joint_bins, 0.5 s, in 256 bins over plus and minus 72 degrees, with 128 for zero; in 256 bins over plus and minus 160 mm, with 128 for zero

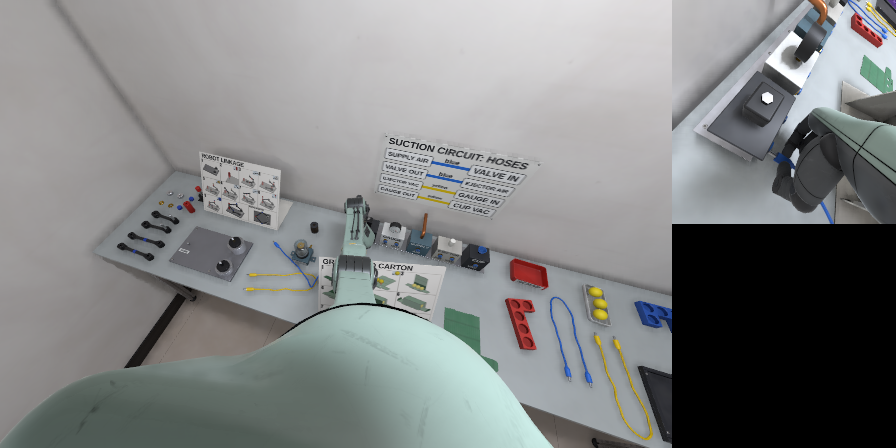R joints -15 36 40 -10 -80 109, 663 143 48, 0 45 -89, -4 -89 -45, 0, tips 22 43 128, 25 69 130, 8 54 75, -14 52 67. Torso joints 841. Base. Head 20 55. Camera 97 25 991, 54 20 -81, 35 -94 0

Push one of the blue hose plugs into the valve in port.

128 127 130 128 127 127 1 128 128 128 128 128 128 128 128 128 128 128 128 128 128 128 128 128 128
